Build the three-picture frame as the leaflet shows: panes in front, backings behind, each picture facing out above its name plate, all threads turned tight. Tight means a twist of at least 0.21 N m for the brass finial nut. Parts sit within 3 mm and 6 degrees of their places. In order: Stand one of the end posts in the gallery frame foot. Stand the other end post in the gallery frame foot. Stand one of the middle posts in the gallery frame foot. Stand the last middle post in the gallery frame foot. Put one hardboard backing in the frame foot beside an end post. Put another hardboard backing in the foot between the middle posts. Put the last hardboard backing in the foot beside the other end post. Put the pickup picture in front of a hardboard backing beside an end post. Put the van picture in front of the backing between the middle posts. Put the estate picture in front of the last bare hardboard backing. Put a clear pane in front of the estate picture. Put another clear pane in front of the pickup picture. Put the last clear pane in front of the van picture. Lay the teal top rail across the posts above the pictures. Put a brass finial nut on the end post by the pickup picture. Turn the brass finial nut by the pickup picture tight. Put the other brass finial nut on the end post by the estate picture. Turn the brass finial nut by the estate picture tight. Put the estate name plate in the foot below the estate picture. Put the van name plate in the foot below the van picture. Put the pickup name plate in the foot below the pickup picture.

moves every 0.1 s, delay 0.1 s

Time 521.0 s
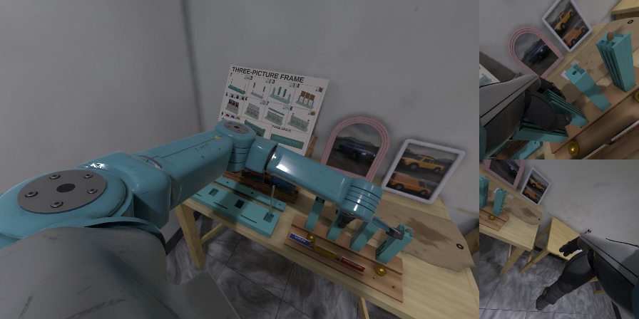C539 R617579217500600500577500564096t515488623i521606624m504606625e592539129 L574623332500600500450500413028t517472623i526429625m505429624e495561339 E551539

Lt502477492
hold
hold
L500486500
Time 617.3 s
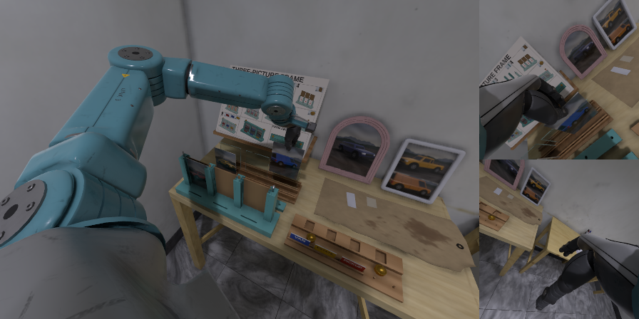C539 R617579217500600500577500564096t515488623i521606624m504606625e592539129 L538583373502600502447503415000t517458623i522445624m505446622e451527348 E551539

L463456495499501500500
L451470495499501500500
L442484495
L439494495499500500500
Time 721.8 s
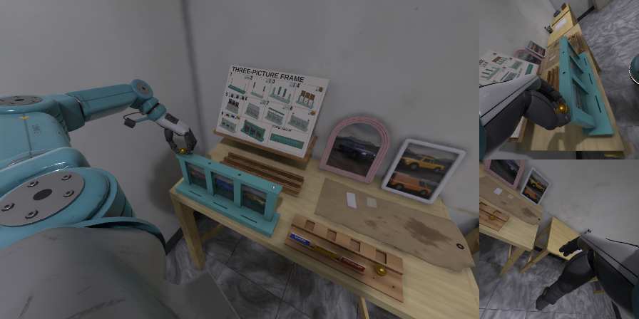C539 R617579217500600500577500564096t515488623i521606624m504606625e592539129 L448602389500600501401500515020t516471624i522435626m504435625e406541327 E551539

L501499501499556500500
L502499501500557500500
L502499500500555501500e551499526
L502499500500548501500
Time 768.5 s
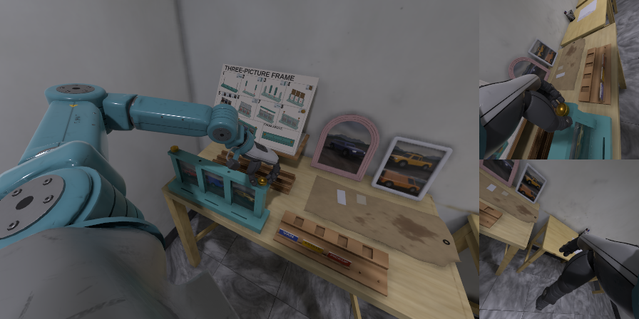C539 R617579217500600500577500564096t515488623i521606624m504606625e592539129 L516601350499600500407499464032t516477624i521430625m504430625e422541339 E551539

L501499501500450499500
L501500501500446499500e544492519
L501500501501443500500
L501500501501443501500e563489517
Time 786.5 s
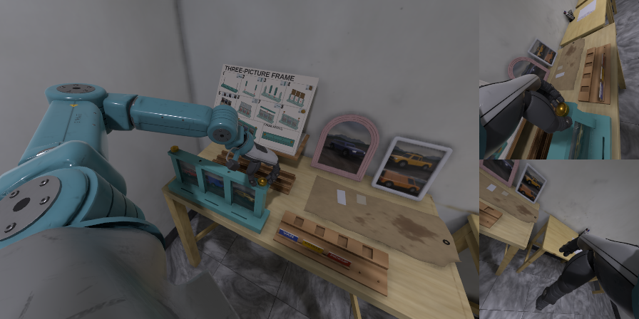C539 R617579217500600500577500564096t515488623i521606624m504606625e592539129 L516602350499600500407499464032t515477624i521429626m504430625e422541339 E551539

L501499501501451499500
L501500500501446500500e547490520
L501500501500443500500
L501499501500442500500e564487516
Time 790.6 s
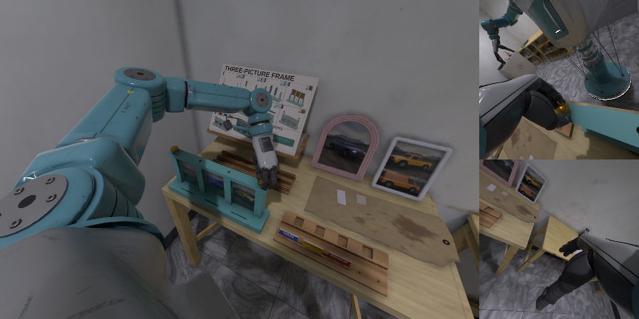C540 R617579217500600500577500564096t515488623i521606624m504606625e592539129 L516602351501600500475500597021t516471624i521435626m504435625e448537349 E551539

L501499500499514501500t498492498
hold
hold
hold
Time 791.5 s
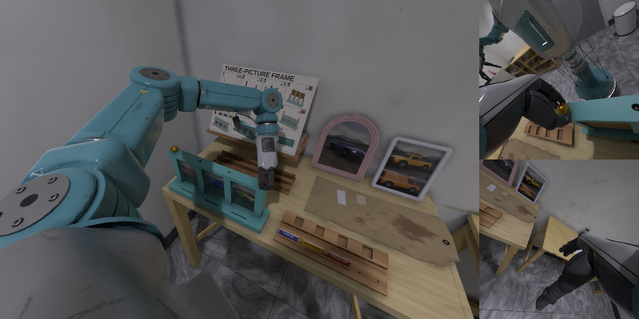C539 R617579217500600500577500564096t515488623i521606624m504606625e592539129 L516602351500600501487500599022t516472625i522434626m504436625e454537350 E551539

L499500500500450500500t500502500i500498500m500497500e454500491
L499500500500444500500t500504499i500496499m500497500
L499500499499444499500t500503500i500497500
L500500499500448499500t500502500
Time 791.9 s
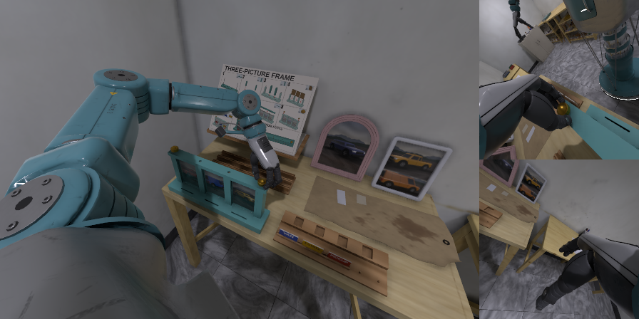C539 R617579217500600500577500564096t515488623i521606624m504606625e592539129 L516602351499600501429499570028t516475625i522431626m504432624e438537346 E551539

L500500500500453499500m500499500
L500500500500456499500m500499501
L500500499499458500500
L500500499499459500500
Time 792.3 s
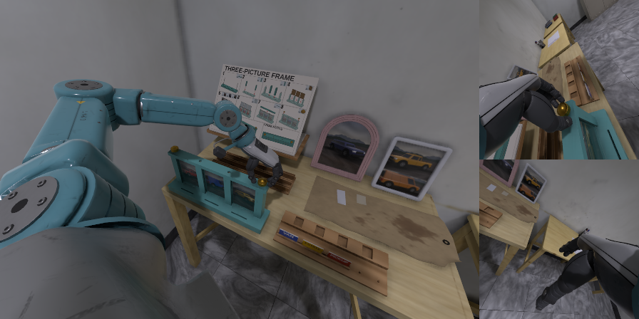C539 R617579217500600500577500564096t515488623i521606624m504606625e592539129 L516602351499600501400499508032t515477624i522429626m504431625e424540341 E551539

L500500500500458500500i499500499
L500500500501457500500
L501499501501456499500
L501500501500451499500e531492515
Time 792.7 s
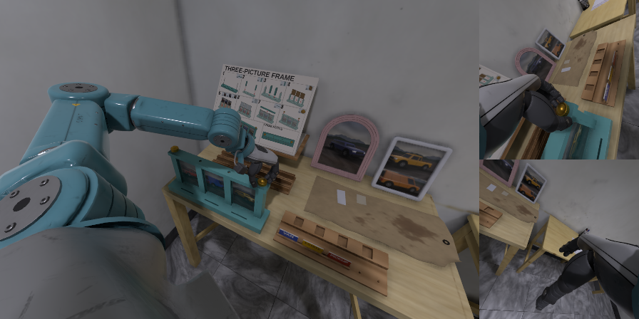C539 R617579217500600500577500564096t515488623i521606624m504606625e592539129 L516602350499600500413499450032t515477624i521430625m504430625e423540340 E551539

L501500501500445499500
L501499501501443500500
L501500500501443501500e563488517
L500500500500443501500
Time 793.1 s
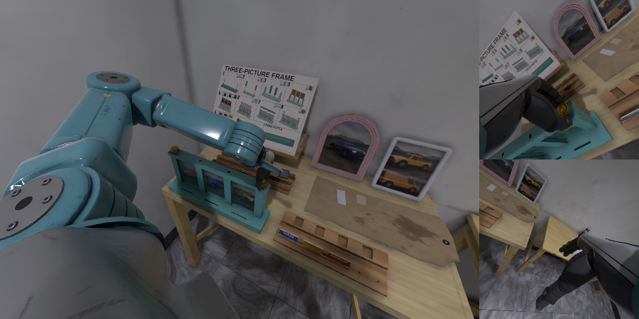C539 R617579217500600500577500564096t515488623i521606624m504606625e592539129 L516602351501600499471500404032t515477624i521429625m504430625e440537347 E551539

L500500501500443501500
L500500500500449501500e545500502
L500500499500458501500e536493499
L500500499500475501500
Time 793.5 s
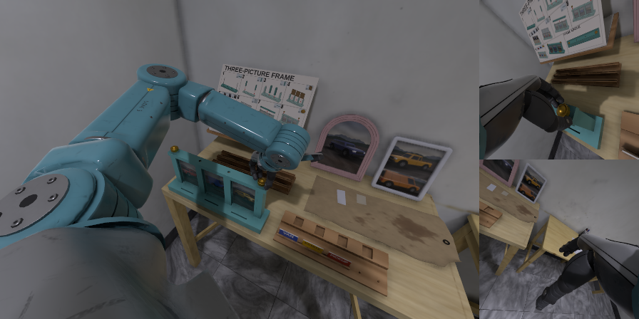C540 R617579217500600500577500564096t515488623i521606624m504606625e592539129 L516601351501600500547500412032t515477624i521429625m504430625e461535350 E551539

hold
hold
hold
hold
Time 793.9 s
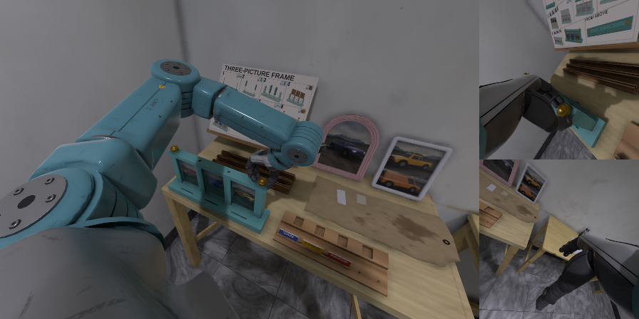C539 R617579217500600500577500564096t515488623i521606624m504606625e592539129 L516601351500600500565500424032t515477624i521429625m504430625e467534350 E551539

Lt500495500i500504500m500505500
L500500500500501500500
L500500500500502500500t500495500m500506500
L500500500500506500500t500495500i500504500m500504500
L500500500500516500500t499500500
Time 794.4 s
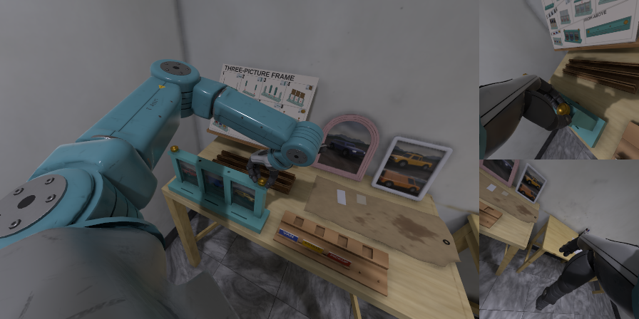C539 R617579217500600500577500564096t515488623i521606624m504606625e592539129 L516601350500600500564500423024t516473625i521433625m504435626e466534350 E551539

L500500500500528500500t500499499i500499500e482495500
L500500500500541500500t500495499i500501500m500502499
L500500500500551500500t500490498i500504499m500503499
L500500500500555500500t500489498i500505499
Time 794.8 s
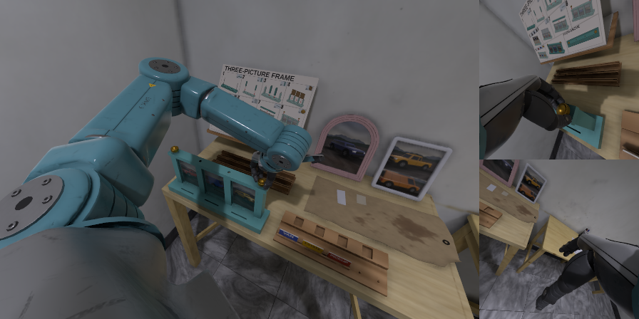C539 R617579217500600500577500564096t515488623i521606624m504606625e592539129 L517602351500600500531500405023t516473624i521433625m504436626e459533350 E551539

L500500500499556500500t500489497i500505498m501504498
L500500501499556500500
L500500501500555499500
L500499500500551499500
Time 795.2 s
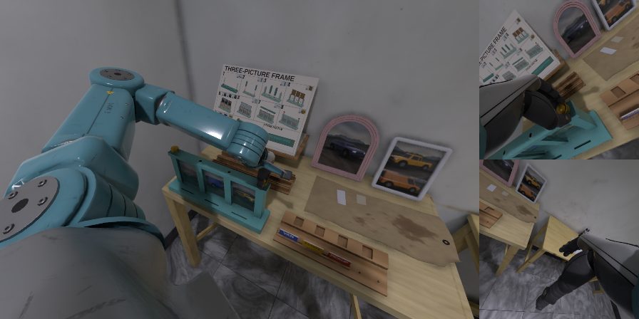C540 R617579217500600500577500564096t515488623i521606624m504606625e592539129 L517602350499600499453499412020t516471624i521434625m504437625e436537346 E551539

L500499500500548499500
L500500500499545499500
L500499500500542499500
L500499500500540500500
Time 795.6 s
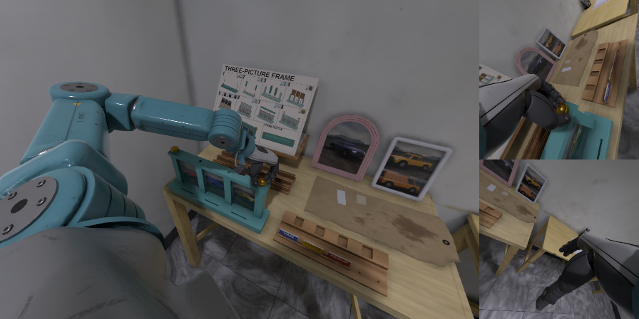C540 R617579217500600500577500564096t515488623i521606624m504606625e592539129 L516602350499600500407499463020t516471624i521434625m504436625e422541340 E551539

L501500501500540500500
L501499500500541500500
L501499500500543499500
L501499500500548500500
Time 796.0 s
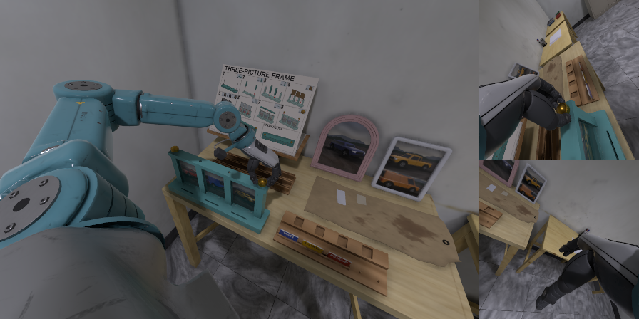C539 R617579217500600500577500564096t515488623i521606624m504606625e592539129 L516602351499600500402499520021t516471624i521434625m504436625e426540341 E551539

L501499500500553500500
L501499499500556500500
L500499499500556500500e550495513
L500499499500551501500
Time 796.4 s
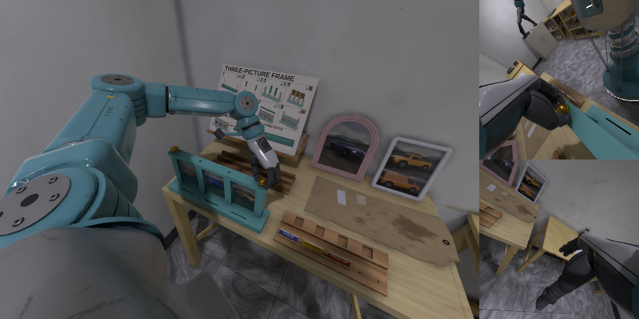C540 R617579217500600500577500564096t515488623i521606624m504606625e592539129 L517602351500600500440500580021t517471624i521434625m504437625e440539347 E551539

L500499499500542501500t498490497i500505499
L500499499500525501500
L499499499500510501500
hold
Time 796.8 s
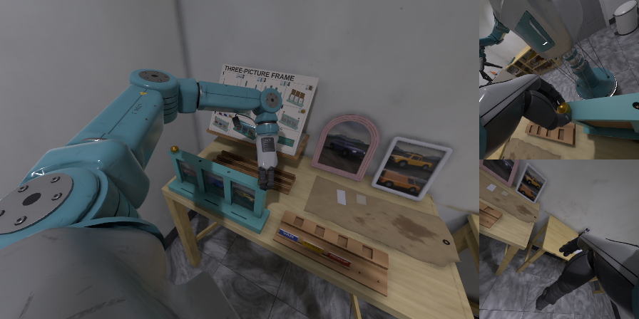C540 R617579217500600500577500564096t515488623i521606624m504606625e592539128 L517602351501600500493500600020t517471624i521433625m504437625e455538350 E551539

hold
L499499499500499501500t498493498i500504499m500502499
L499500499500496501500t499498500i500501500m500501500
L499500499500487501500t500501500i500499500m500499500
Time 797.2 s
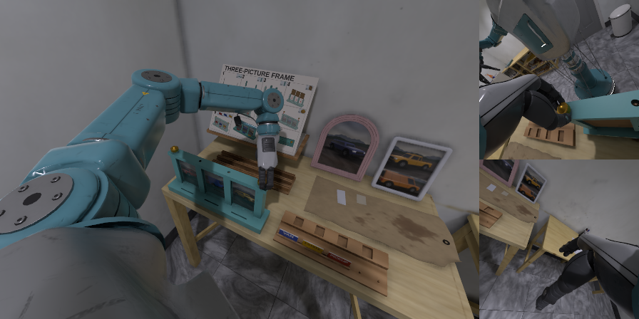C540 R617579217500600500577500564096t515488623i521606624m504606625e592539128 L517602351501600500494500600020t517471624i521434625m504437625e456538350 E551539

L499499499500476500500i500498500m500498500
L499500500500462500500t501501500i500497500m500498500e465500495
L499500500500450500500t501501500i500497500m500497500
L499500500500444500500t501502500m500497500
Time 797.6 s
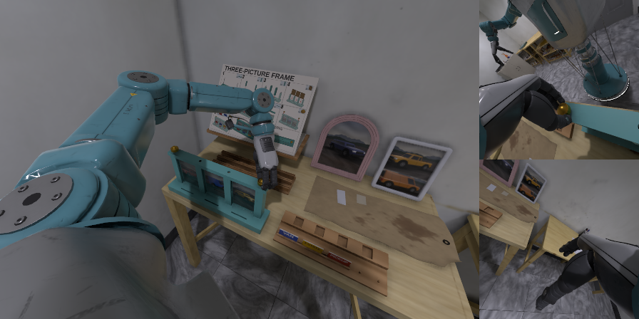C540 R617579217500600500577500564096t515488623i521606624m504606625e592539129 L517602351500600500462500592025t516474624i521432625m504436625e447538349 E551539

L499500500500444500500i500501500
L500500500500448500500t500502500i500501500m500496500
L500500500500453499500t499501500
L500499500501456499500t499501500i500499500
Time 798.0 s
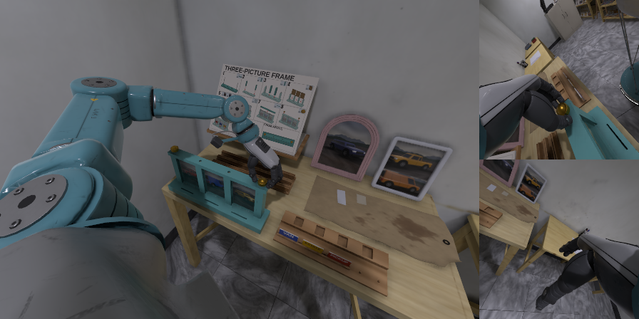C539 R617579217500600500577500564096t515488623i521606624m504606625e592539129 L516602351499600500408499538029t517475624i521431625m504432625e429540343 E551539

L500499499500458499500t499501500
L501499499500459499500t499501500
L500500500500459500500
L501500500500457500500
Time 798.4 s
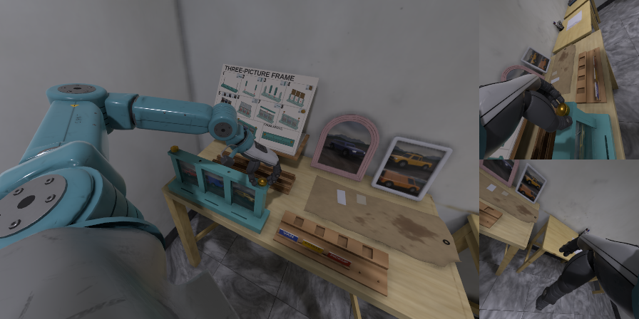C539 R617579217500600500577500564096t515488623i521606624m504606625e592539129 L516602350499600500402499479031t516476624i521430625m504430625e422541339 E551539

L501500501500455499500
L501500501501450499500e530493516
L501500500500446500500
L501499501500443500500
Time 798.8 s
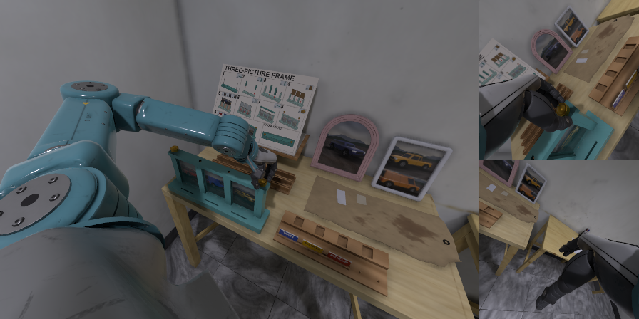C539 R617579217500600500577500564096t515488623i521606624m504606625e592539129 L516602350500600499435499424031t516477624i521430625m504430625e429540343 E551539

L500500500500442501500
L500500501501442501500e563495511
L500500500500444501500
L500500500500450501500e545496502
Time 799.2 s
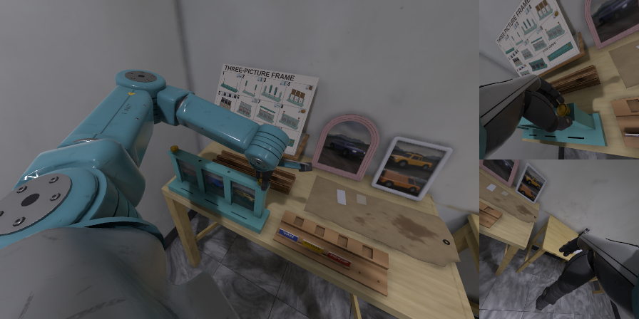C540 R617579217500600500577500564096t515488623i521606624m504606625e592539129 L517602351501600500512500401032t515477624i521430625m504430625e452538350 E551539

L499501499500459502500e537489499
L500499500500475501500
hold
hold
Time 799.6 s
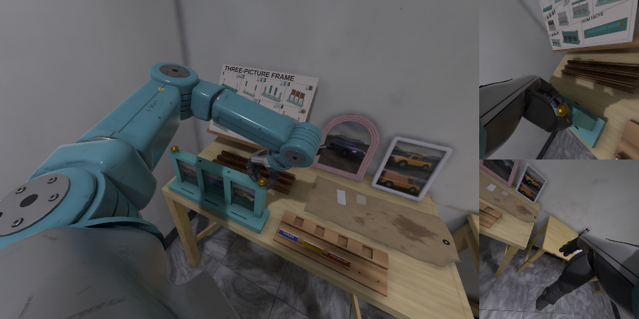C540 R617579217500600500577500564096t515488623i521606624m504606625e591539129 L516602351500600500564500423032t515477624i521430625m504430625e466535350 E551539

hold
hold
Lt500495500i500504500m500505500
L500500500500501500500
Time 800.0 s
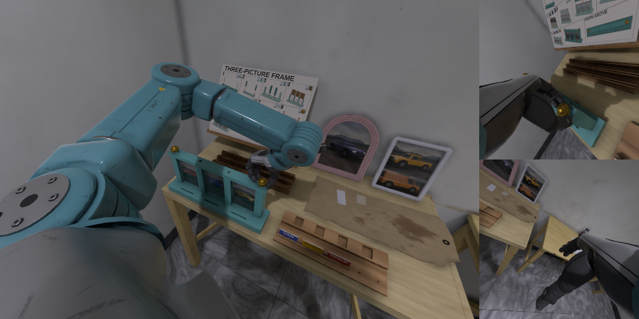C539 R617579217500600500577500564096t515488623i521606624m504606625e592539129 L516602351500600500565500424031t515477624i521430625m504430625e466535350 E551539

L500500500500502500500t500495500m500505500
L500500500500505500500t500498500i500504500m500504500
L500500500500516500500t499500500
L500500500500529500500t500497499i500501500m500500499e482495500
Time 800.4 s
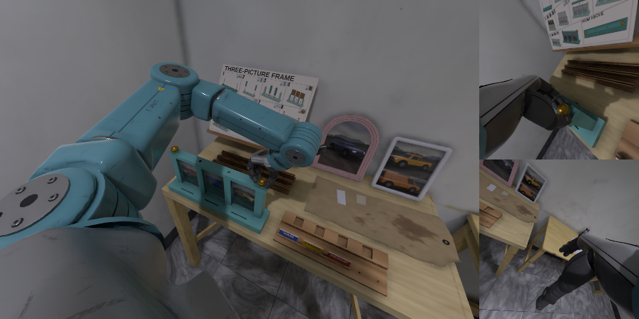C539 R617579217500600500577500564096t515488623i521606624m504606625e592539129 L516602351500600500560500420023t516473625i521434625m504435625e466535350 E551539

L500500500500542500500t500492498i500502499m500501499
L500500500500550500500t501488497i499504498m500502499
L499500500500554500500t500489497i499505498
L499500500500556500500m500503499e439507489
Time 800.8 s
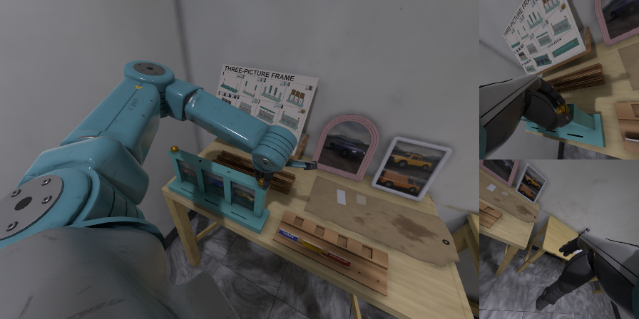C539 R617579217500600500577500564096t515488623i521606624m504606625e591539129 L517602351500600500502500400021t518471624i521435625m504436625e453534350 E551539

L498500500500557500500t496491498
L499500501500556499500t495491498
L499500501500552499500t494492498m501503499
L499500501499547499500
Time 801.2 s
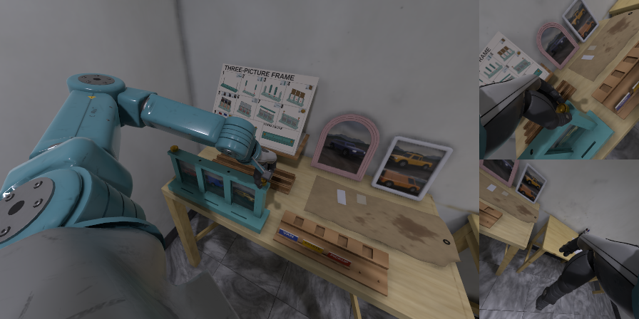C539 R617578217500600500577500564096t515488623i521606624m504606625e592539128 L516601350499600500430499429020t519470624i520434624m503436625e430538343 E551539

L500500501499544500500
L500500501500542500500
L499500503500541499500
L499500503499540499500t493492498m500504499
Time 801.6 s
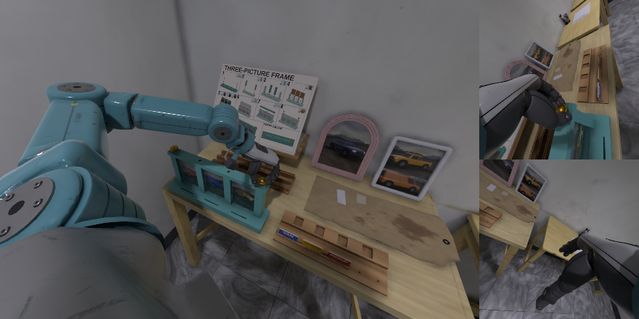C539 R617578217500600500577500564096t515488623i521606624m504606625e592539129 L516601350499600501401499484020t519470624i521435624m504435625e422540340 E551539

L501500502499541500500
L501500500499543500500
L501500500499548500500
L501500500499553500500e541492516
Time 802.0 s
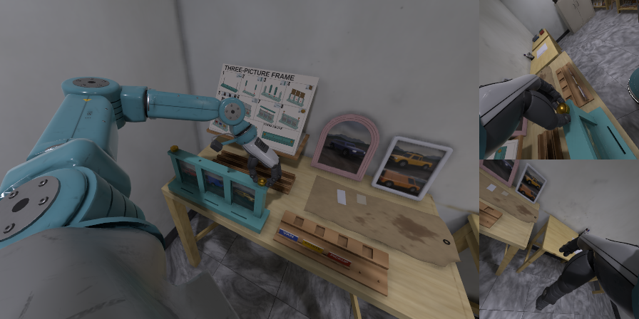C539 R617578217500600500577500564096t515488623i521606624m504606625e592539129 L516601351499600500410499543020t515471624i521434625m504437625e428539343 E551539

L501500499499556500500
L500500499500555500500
L501500499500550500500e545497508
L500500499500541501500
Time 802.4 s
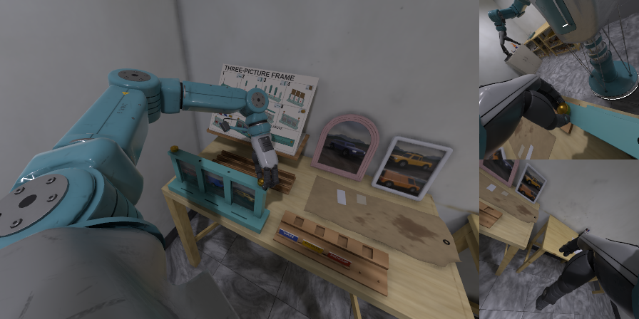C540 R617579217500600500577500564096t515488623i521606624m504606625e592539129 L516601351501600500465500594020t513471624i520434625m504437625e446537349 E551539

L500500499500525500500
hold
hold
L500500500500500500500
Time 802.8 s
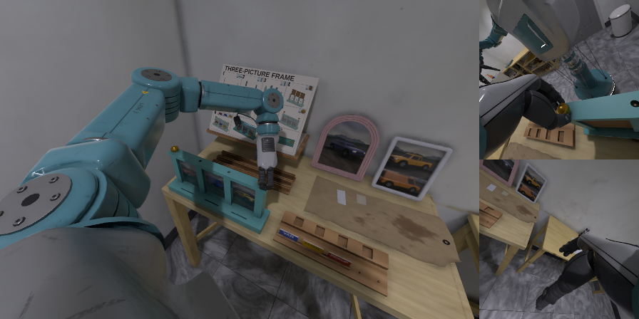C540 R617579217500600500577500564096t515488623i521606624m504606625e592539129 L517602351501600500495501600020t516472625i520434625m504437625e456537350 E551539

hold
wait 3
L501500499500499500500t497491497i501505499m501501499
L501500499501496501500t499496499i500502500m500501500
L501500499501487501500t500501500i500499500m500499500
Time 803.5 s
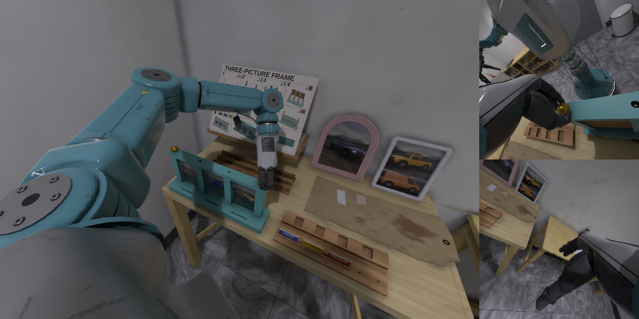C540 R617579217500600500577500564096t515488623i521606624m504606625e592539129 L517602351501600500493500600021t516472624i521434625m504437625e456537350 E551539

L500500499500477500500t500501500
L500500500500462499500t500501500i500498500m500498500
L499501501500451500500t500502500i500497500m500497500e455500491
L499500501500445500500t500503500i500496500m500496500
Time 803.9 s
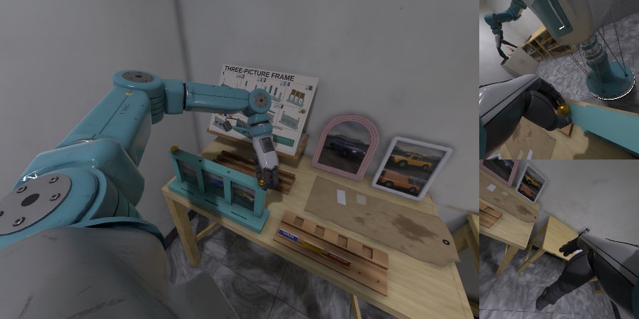C540 R617579217500600500577500564096t515488623i521606624m504606625e592539129 L517602351500600501453499588025t515474625i521433625m504436625e447538349 E551539

L500500500500445499500i500499500
L500500500500449499500m500496500
L499500500500453499500
L499500500500457499500i500499501
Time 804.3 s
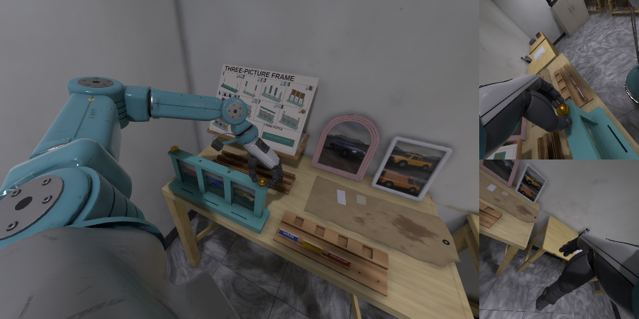C539 R617579217500600500577500564096t515488623i521606624m504606625e592539129 L517602351499600501405499532030t515476625i521431625m504431625e429539343 E551539

L500500499500459499500
L500500499499459500500
L500500500499459500500
L500500501500458500500
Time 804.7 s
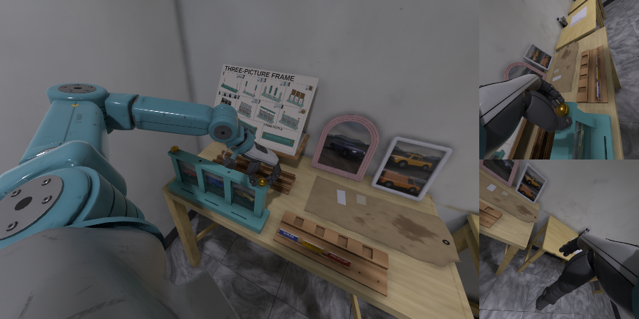C539 R617579217500600500577500564096t515488623i521606624m504606625e592539129 L516602351499600500404499473032t515477625i521430626m504430625e422541340 E551539

L501500501501456499500
L501500501501451499500
L501500500500447500500
L501499500500450500500e549493518
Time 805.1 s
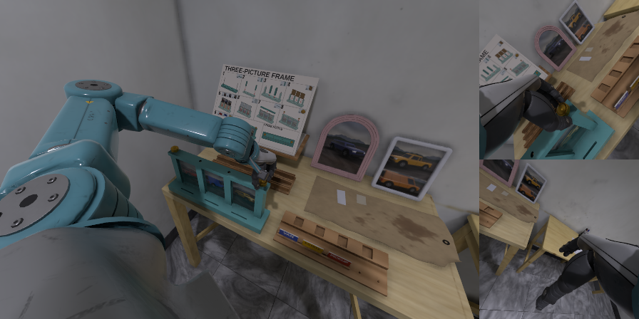C539 R617579217500600500577500564096t515488623i521606624m504606625e592539129 L516602351500600500440500420032t515477625i521430626m504430625e428540343 E551539

L501499500501459500500
L500500500501475500500
L499501500
hold
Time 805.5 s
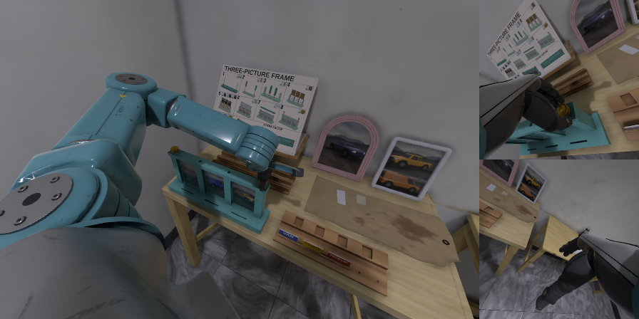C539 R617579217500600500577500564096t515488623i521606624m504606625e592539129 L517602351501600500485501401032t515477625i521430626m504430625e444539348 E551539

hold
hold
Lt500494500i500506500m500504501
L500501500
Lt500494500i500507500m500505500
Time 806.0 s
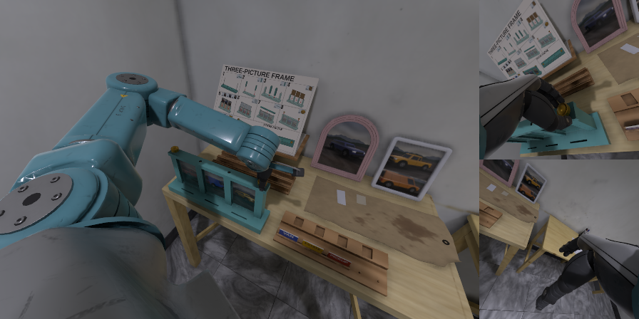C539 R617579217500600500577500564096t515488623i521606624m504606625e592539129 L516602351500600500485500401027t515474625i521432626m504432625e444539348 E551539

Lt500499500i500502500m500506500
Lm500506499
Li500501499m500505500
Lt500491498i500508498m500502499
Lt502477493i499516495m501506497
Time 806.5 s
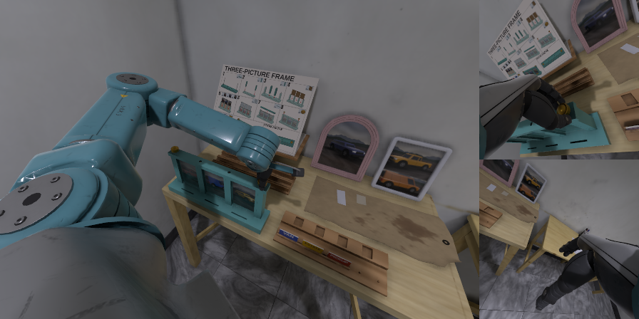C540 R617579217500600500577500564096t515488623i521606624m504606625e592539129 L516602351500600500485500401021t515473625i521435626m504437626e444539348 E551539

Lt503472490i499519494m501508496
Li499519493
Lt503473490i499520493
Lt503472490
Lt503472489m500509496
Lt503471489i499521492
Lt503470488
Li500522492
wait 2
Lt504469488i497521492m501510496
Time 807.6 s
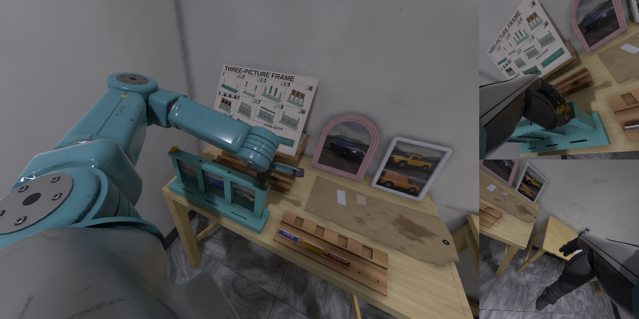C539 R617579217500600500577500564096t515488623i521606624m504606625e592539129 L516602351500600500485500401018t515471624i523437626m504438625e444539348 E551539

Lt504469487
Lt505468486i496522491m501511495
L499500500t505466485i497523491
Lt505465484i498524490m501512495
hold
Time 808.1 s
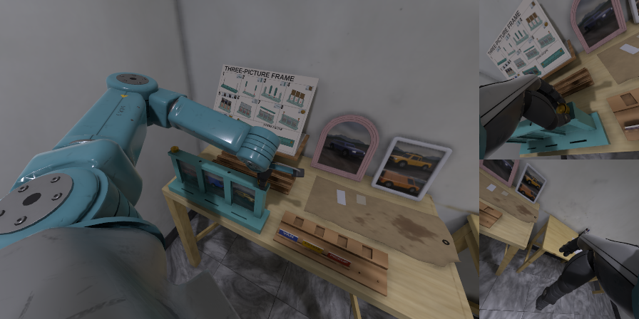C539 R617579217500600500577500564096t515488623i521606624m504606625e592539129 L517602351501600500485500401018t515470624i522436626m504438625e444539348 E551539

Lt504473490i498519493m500509496
Lt501491498i497507498m500503499
Lt499501500i497499500m500499500
Lt499501500i498498500m500499500
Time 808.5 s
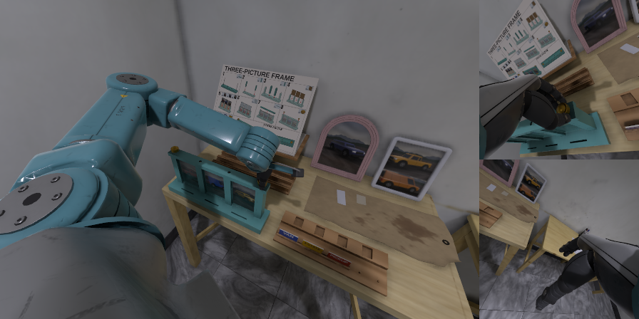C539 R617579217500600500577500564096t515488623i521606624m504606625e592539129 L516602351500600500485501401019t515471625i523436626m504437625e444539348 E551539

Lt500501500i499498500m500498500
Lt500502500i499498500m500498500
Lt500505500i499495500m500494500
Lt500506499i499494499
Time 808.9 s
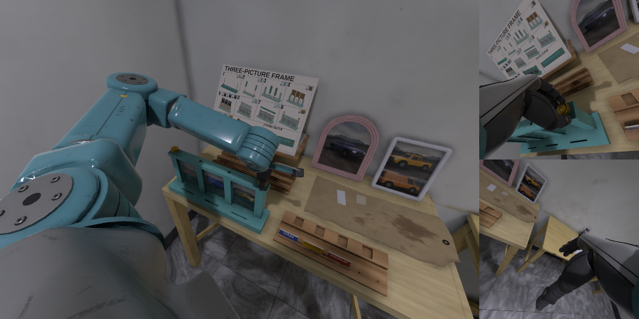C539 R617579217500600500577500564096t515488623i521606624m504606625e592539129 L516602351500600500485500401025t515474625i522433626m504435625e444539348 E551539

Lt500503500i499496499
Li500499500
Lt500499500i500501500
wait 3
L500499500500499500500
L501499500500497500500
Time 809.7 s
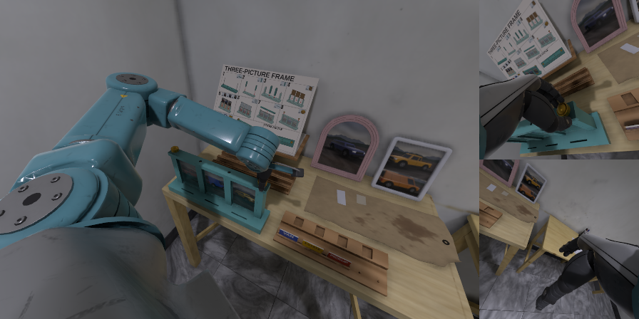C539 R617579217500600500577500564096t515488623i521606624m504606625e592539129 L516602351500600500485500401032t515477624i521429625m504430625e444539348 E551539

L501499500500494500500
L500500500500491500500
L500500501500488500500e514497502
L500500500500487500500
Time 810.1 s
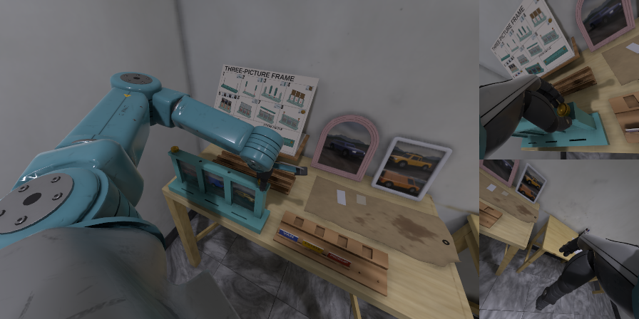C539 R617579217500600500577500564096t515488623i521606624m504606625e592539129 L516602351500600500493500400032t515477624i521429625m504430625e447539349 E551539

L500500500500492500500
hold
hold
hold
